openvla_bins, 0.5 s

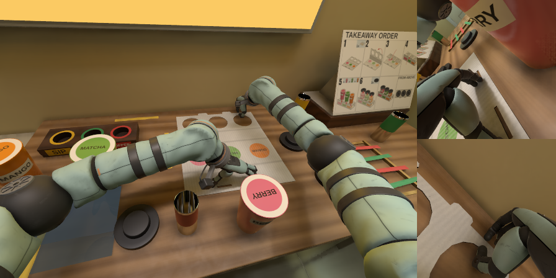R 134 -108 759, -7 70 71, -20 -71 68, 5, tips 15 26 90, 15 50 91, 5 37 56. L 71 126 497, -4 72 70, -98 11 -18, 81, tips 13 22 96, 18 -100 97, 3 -102 98. Base. Head -17 31. Camera 432, 7 -72 -69

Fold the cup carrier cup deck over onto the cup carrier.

129 119 119 137 126 131 0 128 128 128 128 128 128 129 129 126 128 128 128 128 128 128 255 128 128 128 128 128 128 128 129 128 128 128 128 128 128
